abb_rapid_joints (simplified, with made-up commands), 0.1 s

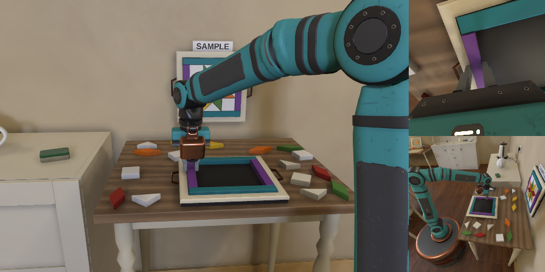R joints -9 5 107 0 68 -153, 676 94 41, 0 0 -100, -32 -95 0, 24. Base. Camera -121 414 424, 86 -39 -31, -41 -91 1
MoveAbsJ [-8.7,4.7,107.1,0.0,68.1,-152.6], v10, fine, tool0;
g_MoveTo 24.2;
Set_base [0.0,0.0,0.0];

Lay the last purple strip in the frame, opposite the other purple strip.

MoveAbsJ [-8.6,4.7,107.2,0.4,67.9,-152.9], v20, fine, tool0;
g_MoveTo 39.2;
